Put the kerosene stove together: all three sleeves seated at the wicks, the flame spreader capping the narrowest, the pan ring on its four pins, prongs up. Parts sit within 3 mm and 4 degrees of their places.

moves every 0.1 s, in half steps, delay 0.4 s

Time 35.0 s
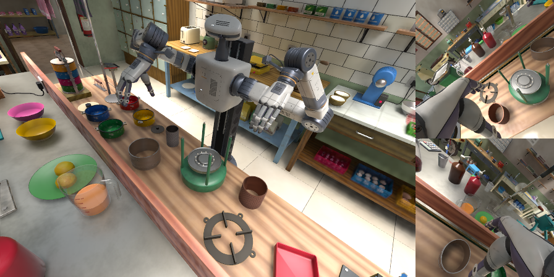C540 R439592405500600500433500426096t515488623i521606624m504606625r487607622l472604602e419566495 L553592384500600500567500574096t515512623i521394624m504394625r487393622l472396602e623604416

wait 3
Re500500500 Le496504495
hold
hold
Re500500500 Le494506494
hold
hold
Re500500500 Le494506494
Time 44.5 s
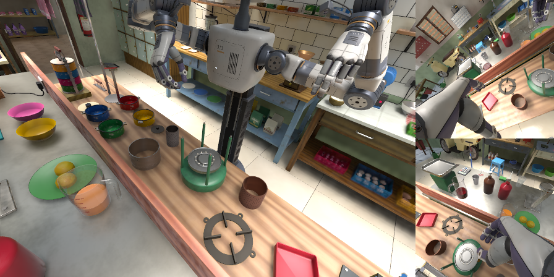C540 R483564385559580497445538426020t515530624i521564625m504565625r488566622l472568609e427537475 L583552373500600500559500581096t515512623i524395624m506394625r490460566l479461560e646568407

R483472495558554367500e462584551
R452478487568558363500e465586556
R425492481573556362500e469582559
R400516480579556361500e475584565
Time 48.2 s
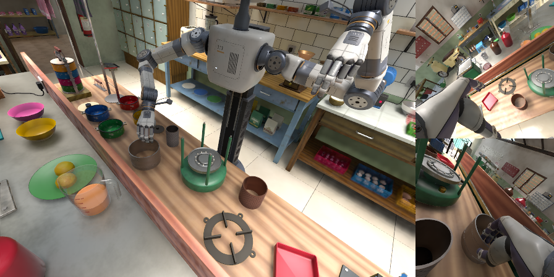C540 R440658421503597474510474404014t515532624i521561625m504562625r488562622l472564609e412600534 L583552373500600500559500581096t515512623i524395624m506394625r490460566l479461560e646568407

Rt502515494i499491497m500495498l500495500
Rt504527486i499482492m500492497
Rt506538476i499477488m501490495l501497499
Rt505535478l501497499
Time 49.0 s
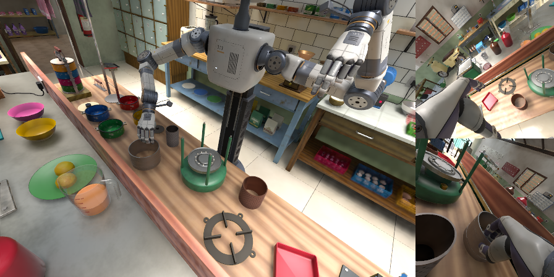C540 R440659421503597474510474404000t517543622i522556625m504552622r488553622l473557610e413601534 L583552373500600500559500581096t515512623i524395624m506394625r490460566l479461560e646568407

hold
R500492500 L498506498
R500480500500496500500t502533480r501495497 L495518497
R500454500500492500500 L489542494500502500500
R500426500500488500500 L481570490
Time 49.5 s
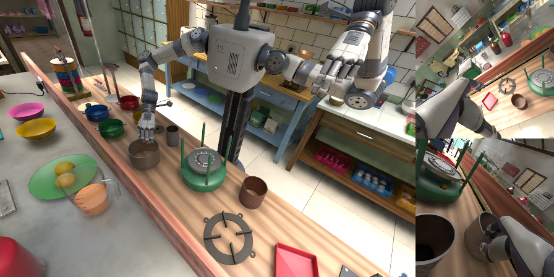C540 R440659421503597474510474404000t518544621i520557625m505552623r487552622l473556609e413601534 L583552373500600500559500581096t515512623i524395624m506394625r490460566l479461560e646568407

R498400500500486500500 L475594487500504500500
R500386500502484502500 L472608483e491586514
R500378500502482502500 L470614484500504500500e497580527
R500376500502480500500t501533480i499472486 L470616484e499574535
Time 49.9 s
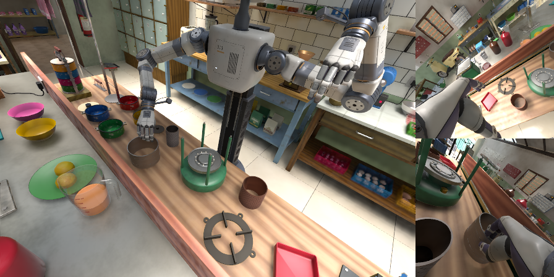C540 R440652421504597475514474404000t518544622i520557625m505552623r488550621l473556609e410595534 L581559372500600500560500580096t515512623i524395624m506394625r490460566l479461560e645574407

R498376500500480500500 L468614484500504500500
R498376500500480500500 L468616484500504500500
R505378497500480500500 L468616482500504500500
R513380495502478500500e493460475 L468616482498504500500
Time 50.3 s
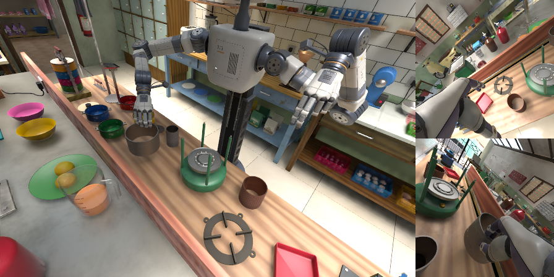C540 R440629421506597476525476406000t518544622i520557625m505552623r488550621l473556609e406583534 L575580369500600500562500579096t515512623i524395624m506394625r490460566l479461560e644590411

R534390487502474498500e493462458 L468616484498504500500
R559408480500470498500t500533480i499472485r500497499 L468616484
R586436470500470498500 L470618484500504500500
R605468464500470500500 L470616482
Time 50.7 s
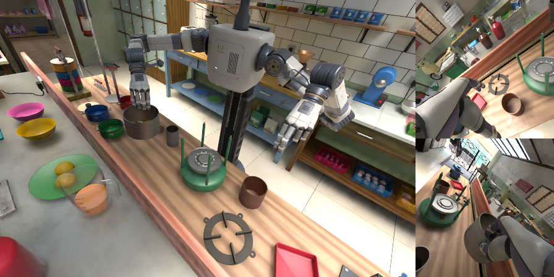C540 R440608421508597477536476410000t518544622i520557625m505552622r488550621l473556609e405577532 L570600366500600501563499577096t515512623i524395624m506394625r490460566l479461560e642600416

R612494460500472500500 L472612481500504502500
R616506460500472498500e519504404 L472606483
R614510460498474498500e522504410 L477586486498502500500
R615510462498474498500t499532480i499472484m500493496r501498499 L482560492498502500500
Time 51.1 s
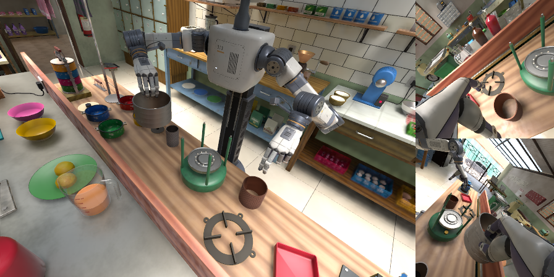C540 R453592417513597480552476418000t517544622i520557625m505552623r487550621l473556609e404571522 L564622363501600500565499576096t515512623i524395624m506394625r490460566l479461560e641609422

R611510463498474498500 L491534496
R607508465498474498500
R588506471498480498500 L500504500
R561504481498486498500
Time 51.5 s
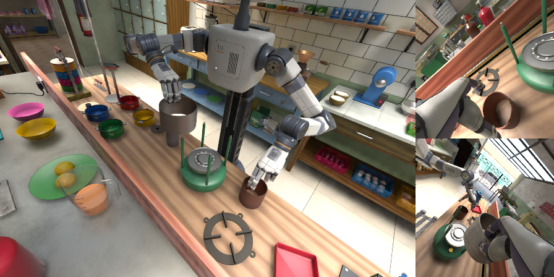C540 R478594409517597482568476431000t517544622i520556625m505552622r488551621l473556609e409572499 L558642360500600500567500574096t515512623i524395624m506394625r490460566l479461560e637616426

R532502489
R513502495
Rt498532481r500497499
hold
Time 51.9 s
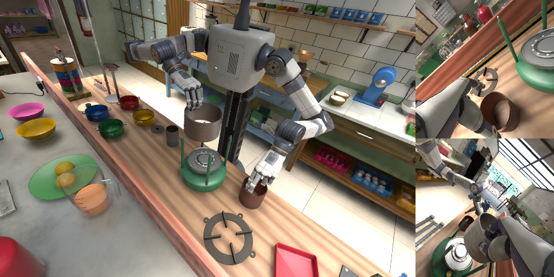C540 R494595403520597484576475441000t517544622i520556625m504552622r488551621l473556609e415573487 L558644359500600500567500574096t515512623i524395624m506394625r490460566l479461560e637617427

hold
R500512502500498502500i499472484r500498499
R502528502504498507500e501494496
R506556501509500512500
R508576500510500516500
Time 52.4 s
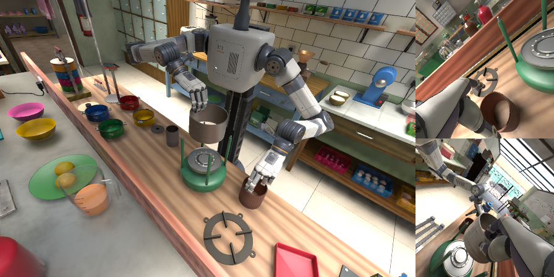C540 R497595402520597484577474442000t517544622i520556625m504552622r488551621l473556609e417574483 L558644359500600500567500574096t515512623i524395624m506394625r490460566l479461560e637617427

R508596500507500515500
R504604501504500509500
R500598502t497532481r501499499
R500584502
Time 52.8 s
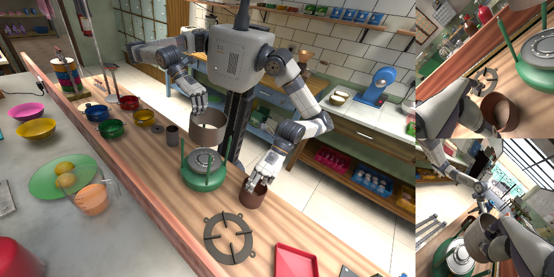C540 R498602403515598488579481442000t517543622i520556625m504552622r487551622l473556609e418574481 L558644359500600500567500574096t515512623i524395624m506394625r490460566l479461560e637617427

R500564500e504528507
R502544498i498471484r500497499
R505526495
R509520496498500498500
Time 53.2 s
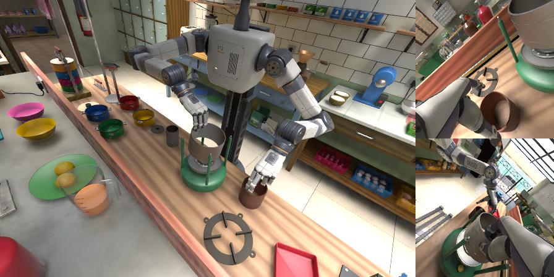C540 R498622403510599491580487441000t517543622i520556625m504552622r488551621l473556609e420583482 L558644359500600500567500574096t515512623i524395624m506394625r490460566l479461560e637617427

R505514497497500495500
R498514500494500491500
R493516504492500489500
R493516508491500488500
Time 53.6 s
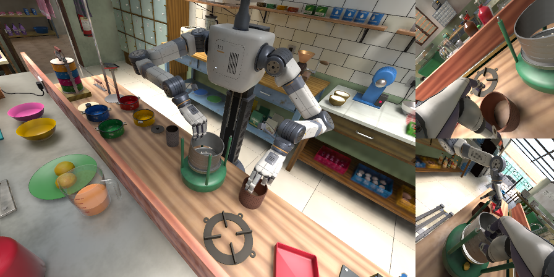C540 R499630402510599491580487441000t517543622i521556625m504552622r488551621l473556609e420585482 L558644359500600500567500574096t515512623i524395624m506394625r490460566l479461560e637617427

R493514508492500489500
R493514506494500491500
L500500500
R498504502497500496500
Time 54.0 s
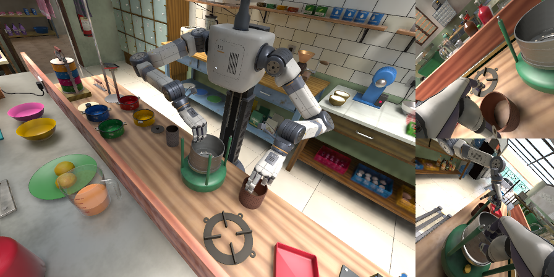C540 R499633402514598487579481442000t517543622i521556625m504552622r487551622l473556609e420589484 L558644359500600500567500574096t515512623i524395624m506394625r490460566l479461560e637617427

hold
hold
Rt498525488i498478489m500495498r500499499l500498500
Rt498509496i499492497m500498499r500499500l500499500
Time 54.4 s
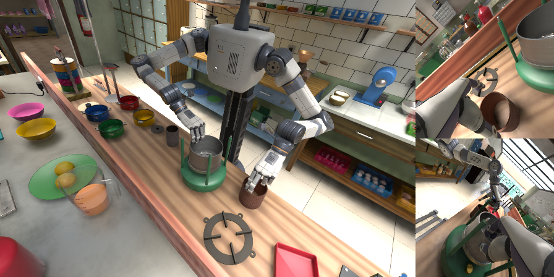C540 R498635403520597483578474443000t517543622i521556625m504552622r487551622l473556609e419593489 L558644359500600500567500574096t515512623i524395624m506394625r490460566l479461560e637617427

Rt500499500i500501500m500501500r500501500l500501500
Rt500497500i500503500m500503500r500503500l500503500
Rt500495500i501505500m500505500r500505500l500504500
Rt498488501i500509499m500512501r500512500l500508500
Rt498487501i500509499m500510502r500512500l500507500
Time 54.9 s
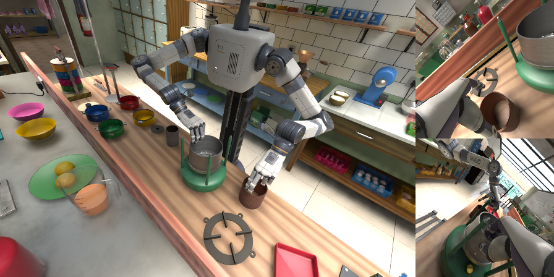C540 R498635403520596482578473443000t517542622i521557625m504552623r487551622l473556609e419593489 L558644359500600500567500574096t515512623i524395624m506394625r490460566l479461560e637617427

Rt499491501i500504500l500507500
R500498498t499497501
R500488498502500500500i500498501m500501501
R500470500502502502500
